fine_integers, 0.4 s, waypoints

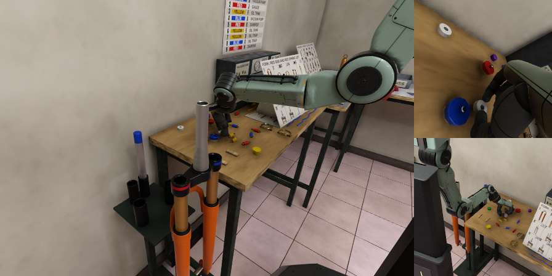R 564 -208 214, -19 -18 -97, 62 -78 2, 10, tips 23 35 129, 24 75 131, 8 53 81, -13 49 72. Base. Camera 300 551 622, 35 -80 -48, -91 -42 3
56422,-20751,21447,28463,9901,-3628,968,2269,3505,12882,2353,7497,13111,788,5269,8061,-1335,4869,7222,0,0,0

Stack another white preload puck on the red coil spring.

56295,-20742,22236,28468,9899,-3652,0,2303,4000,12641,2470,6880,12784,789,5321,7656,-1337,4993,6869,0,0,0
